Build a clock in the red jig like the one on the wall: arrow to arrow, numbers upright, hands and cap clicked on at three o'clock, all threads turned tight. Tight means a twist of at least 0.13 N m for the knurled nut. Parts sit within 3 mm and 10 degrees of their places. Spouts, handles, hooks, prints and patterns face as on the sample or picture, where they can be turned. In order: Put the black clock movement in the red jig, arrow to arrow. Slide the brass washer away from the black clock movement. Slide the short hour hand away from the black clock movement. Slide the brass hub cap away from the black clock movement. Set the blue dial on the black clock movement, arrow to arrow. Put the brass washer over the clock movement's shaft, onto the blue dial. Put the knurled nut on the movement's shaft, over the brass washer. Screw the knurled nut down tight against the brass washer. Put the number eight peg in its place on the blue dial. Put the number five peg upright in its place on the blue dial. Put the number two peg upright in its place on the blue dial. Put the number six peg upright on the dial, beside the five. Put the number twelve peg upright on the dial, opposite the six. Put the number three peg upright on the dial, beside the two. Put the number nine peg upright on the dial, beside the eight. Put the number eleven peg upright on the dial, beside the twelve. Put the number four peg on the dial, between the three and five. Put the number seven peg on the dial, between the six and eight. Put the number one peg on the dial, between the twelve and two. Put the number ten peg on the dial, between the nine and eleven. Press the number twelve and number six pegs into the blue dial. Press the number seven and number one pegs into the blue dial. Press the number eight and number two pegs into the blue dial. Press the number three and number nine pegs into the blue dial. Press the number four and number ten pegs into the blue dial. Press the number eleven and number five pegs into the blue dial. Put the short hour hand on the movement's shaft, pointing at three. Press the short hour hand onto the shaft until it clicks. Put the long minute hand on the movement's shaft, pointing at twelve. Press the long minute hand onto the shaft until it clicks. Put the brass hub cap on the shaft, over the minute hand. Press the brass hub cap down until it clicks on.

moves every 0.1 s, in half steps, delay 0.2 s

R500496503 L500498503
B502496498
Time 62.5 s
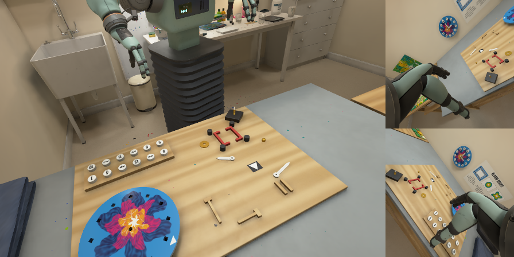C538 R454555395500600500559500419081t513490603i518589604m503590605e394467452 L535537442500600500442500581081t513510603i518411604m503411605e585483500

B505487492
B510474483
L493498493 B515462476
B518452471
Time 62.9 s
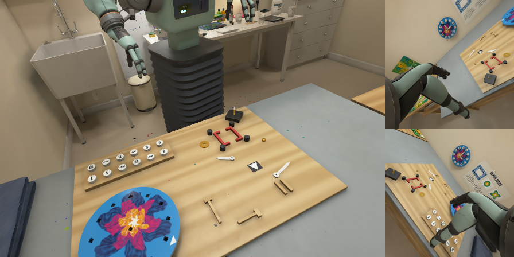C538 R449553393499600499556500417081t513490603i518589604m503590605e389467449 L531536437499600500444500583081t513510603i518411604m503411605e581483492

B520446467
B521444466
B520446467
B518451469
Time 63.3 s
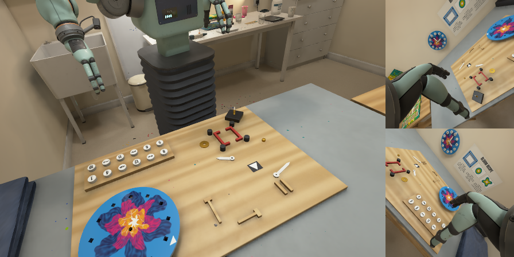C538 R420555374500600501548500412081t513490603i518589604m503590605e368467439 L506537410500600501452499588081t513510603i518411604m503411605e563483463

B515459474
B511470481
B507482489
hold
